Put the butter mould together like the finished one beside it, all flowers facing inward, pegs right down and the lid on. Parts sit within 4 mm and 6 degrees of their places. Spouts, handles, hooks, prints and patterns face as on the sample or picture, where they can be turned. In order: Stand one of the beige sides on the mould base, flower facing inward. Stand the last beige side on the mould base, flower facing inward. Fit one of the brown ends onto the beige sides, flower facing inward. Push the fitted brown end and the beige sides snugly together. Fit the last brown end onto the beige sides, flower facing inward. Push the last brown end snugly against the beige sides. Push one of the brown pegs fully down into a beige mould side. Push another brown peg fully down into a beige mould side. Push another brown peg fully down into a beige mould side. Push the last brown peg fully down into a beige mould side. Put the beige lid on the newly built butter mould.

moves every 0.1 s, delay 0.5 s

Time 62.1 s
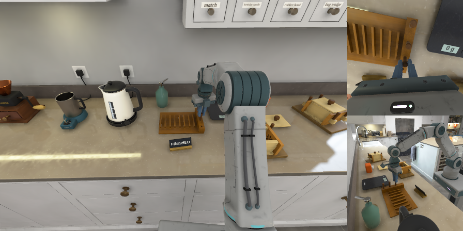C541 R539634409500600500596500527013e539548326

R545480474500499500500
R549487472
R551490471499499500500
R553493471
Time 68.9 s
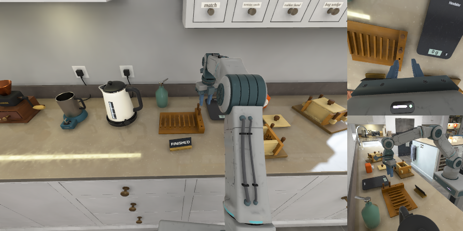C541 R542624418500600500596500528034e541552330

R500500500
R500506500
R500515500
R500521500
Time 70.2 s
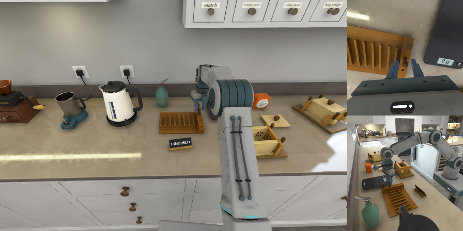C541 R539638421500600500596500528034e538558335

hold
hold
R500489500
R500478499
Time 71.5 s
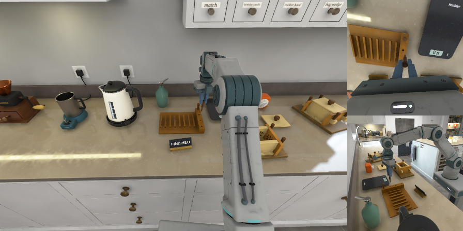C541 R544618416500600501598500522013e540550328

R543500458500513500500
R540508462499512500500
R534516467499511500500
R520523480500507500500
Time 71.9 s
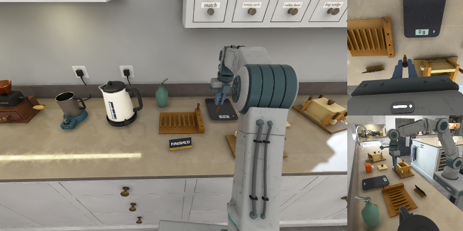C541 R559611400500600500600500504013e544541317

R508524492
R502516499
R500505500
hold
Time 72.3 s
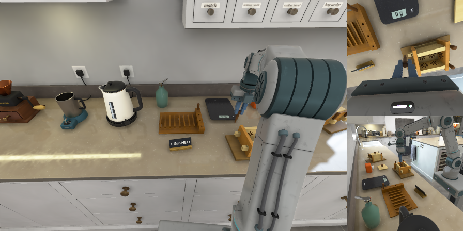C541 R577613382500600500599501485013e548533304

hold
hold
hold
R502503500
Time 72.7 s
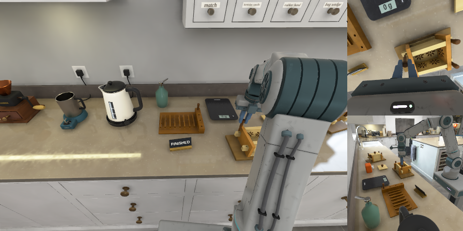C541 R581621379500600500598501481013e549533302

R503506501
R503509501
R501510500
hold
R499502500
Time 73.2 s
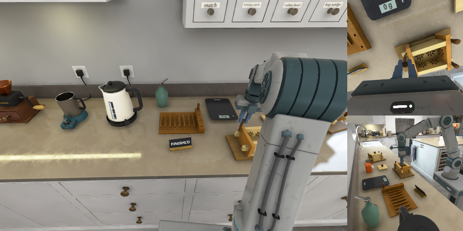C541 R581621379500600501598500481013e549533302

hold
R500501500499500500500
hold
hold
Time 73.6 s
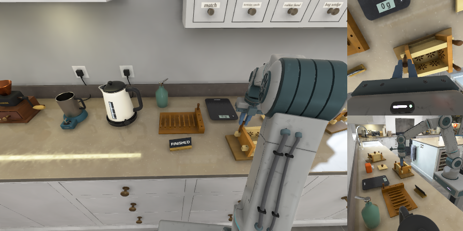C541 R582625379500600500598500481013e550533304

R500506500
R500511500
R500514500
R501514500
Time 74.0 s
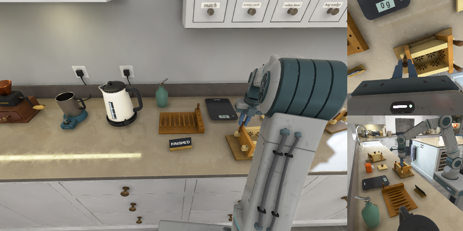C541 R582625379500600500598500481013e550534304

R501514500
R501513500
R501509500
hold
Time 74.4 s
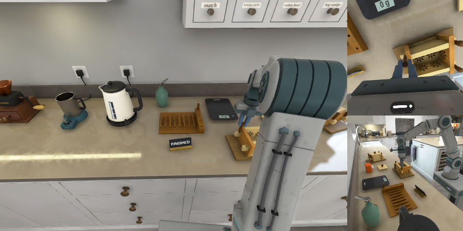C541 R582628379500600500598500481013e550534306

hold
R501504500
R500501500500500500515
R500500500
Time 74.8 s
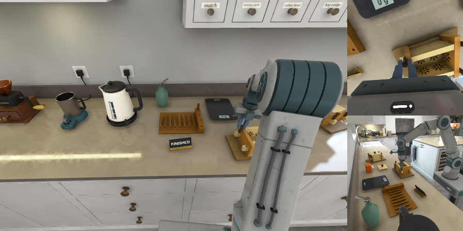C541 R582631379500600500598500481013e551535307

hold
hold
R500497500
R499486501
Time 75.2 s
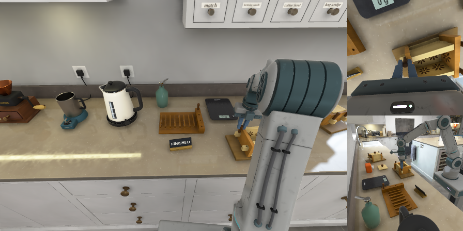C541 R582631379500600500598500481013e551535307

R497474504
R486471517502500500500
R474476533503501499506
R465485543503502499500
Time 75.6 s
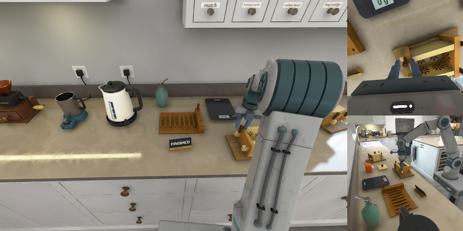C541 R582631379500600500598500481028e550535306

R461493548504502499500
R459499550505501499500
R458502550505501499500
R459504550505502499500
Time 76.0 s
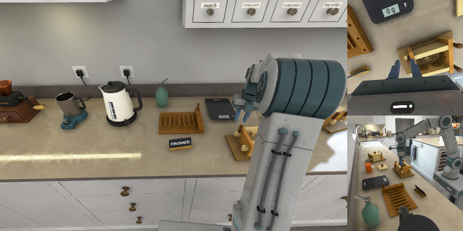C541 R576619387500600503598500480032e548534307

R460506549505502499500
R462510546505501499500
R466515542505501499500
R476519530
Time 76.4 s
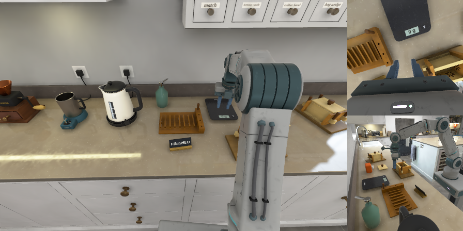C541 R561618405502600508598500478034e544539315

R486520518502500500500
R495513508
hold
hold
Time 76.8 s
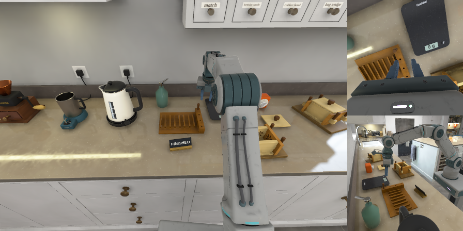C541 R544621426504599514597500476034e537551329

hold
R500510499
R500519499
R500522499
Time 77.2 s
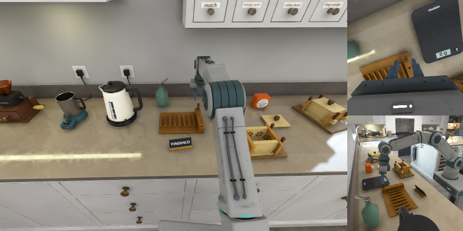C541 R538628433504599516597500475034e534560337

R500519499
R500512499
hold
hold
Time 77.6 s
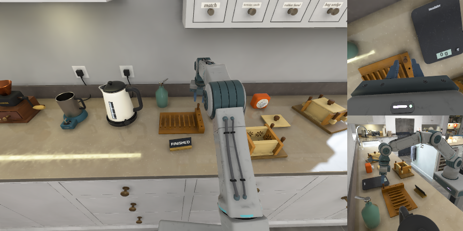C541 R538632433504599517597500475034e534560337

R501500500500500500466
hold
hold
hold
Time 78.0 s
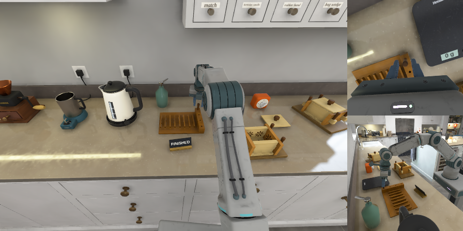C541 R538637433504599517597500475034e534561337

hold
hold
R500489500
R500478500
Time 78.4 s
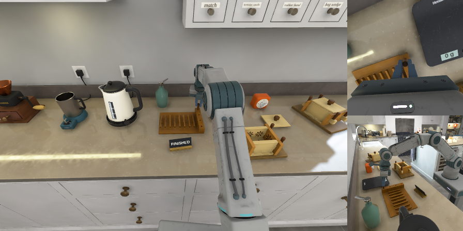C541 R539637433504599517597500475013e534561337

R501470498
R503468495
R510466484
R518467470
R525472458
R528480453500499500500
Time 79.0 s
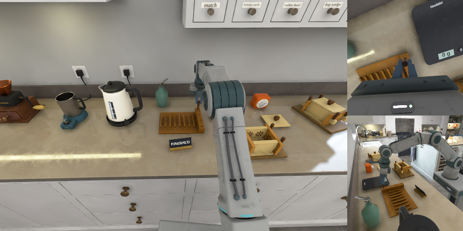C541 R539631433504599517597500475013e534560337

R530487450
R531490447499499500500
R532493446499499500500
R532495446
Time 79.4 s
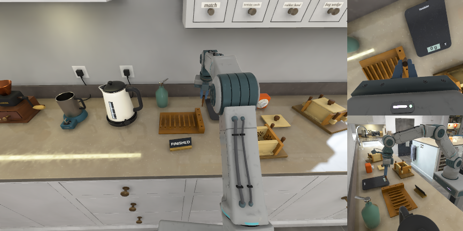C541 R545616421504598517597500476013e537546324

R532496446500499500500
R531497447
R530499448499499500500
R530503451
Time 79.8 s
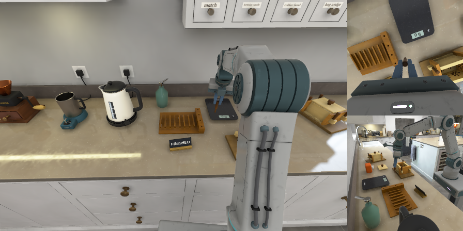C541 R557611401504598517597500477013e540536309

R527509454499499500500
R524515459
R515521474
R506524490
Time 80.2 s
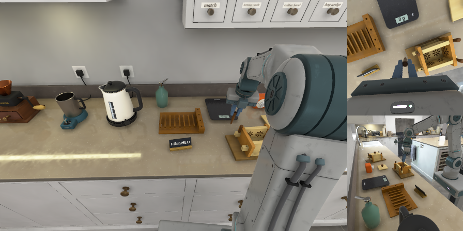C541 R572610374504598518598500479013e544526285

R501516499
hold
hold
R500500500
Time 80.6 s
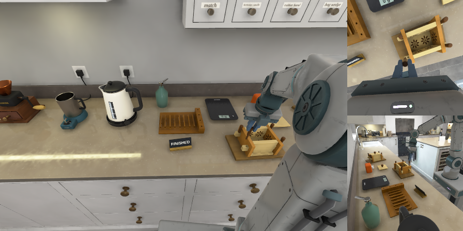C541 R582617358503598517598500480013e544524276

hold
R502502500
R504505501
R503508501
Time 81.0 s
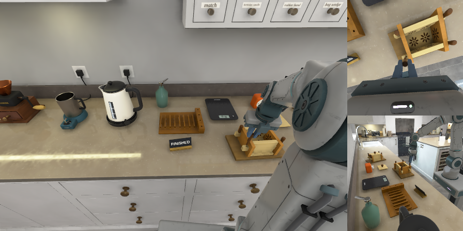C541 R582621357504598517598500480013e545524277

R501510500
hold
hold
R500501500
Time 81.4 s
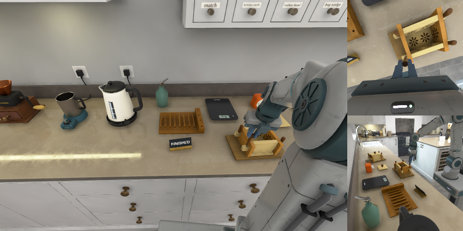C541 R583622357504598517598500480013e545524278

hold
R500502500
R500506500
R501510500
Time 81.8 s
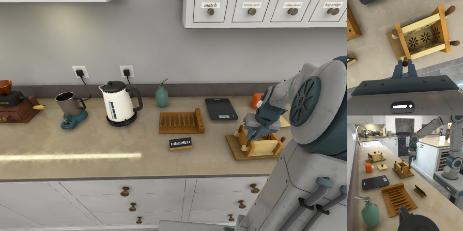C541 R583624357503598517598500480013e546524279

R501513500
R501514500
R501514500
R501513500
R501509500
hold
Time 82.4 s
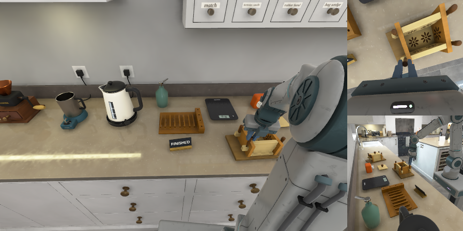C541 R583626357503598517598500480013e546525280

hold
R501504500
R500501500500500500515
R500500500
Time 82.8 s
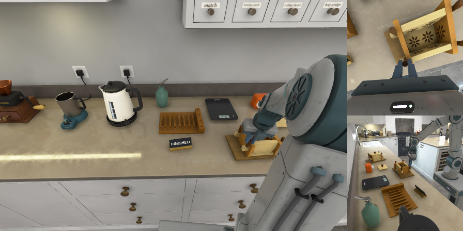C541 R583631358503598518598500480013e547525283

hold
hold
R500498501
R500486501
R503475503
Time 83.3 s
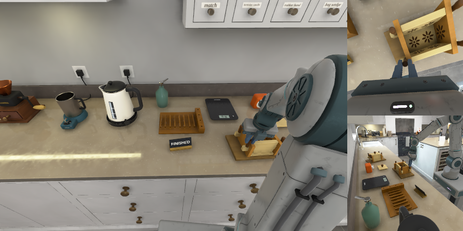C541 R583631357503598518598500480027e547525282

R517473513501502500500
R531477527502504500528
R540486536503505499500
R544494538503505499500
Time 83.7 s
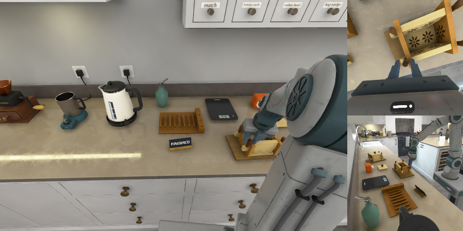C541 R583630357503598518598500480028e546525282

R547498539503505499500
R548501541504506499500
R548502541504506498500e521524541
R548503541504506498500
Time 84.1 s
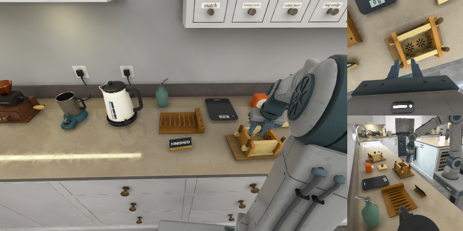C541 R590620363504598519597500477046e548526284

R547505542504506498500
R547507540504506498500
R545510539504505498500
R543514537503505498500
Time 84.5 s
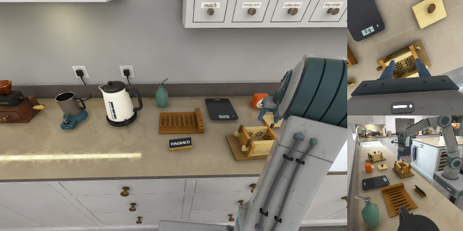C541 R610618380507597523595501469056e556533300

R538521534503505499500
R532527529503504499500
R522528519
R511525510502501499500
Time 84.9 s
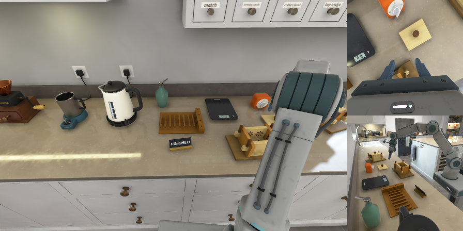C541 R631620397511596527592500461056e568546317

R503514504
hold
R500500500
hold
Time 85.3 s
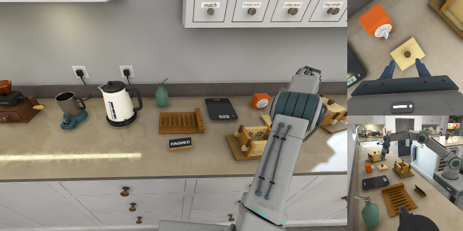C541 R648628412515595529589500454056e581566330

R500502500
R500509500
R500517500
R500522501
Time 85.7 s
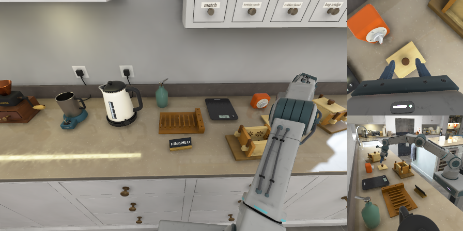C541 R651635414516594531589500454056e583572332

R500523501
R500521500
R500517499
R500509499
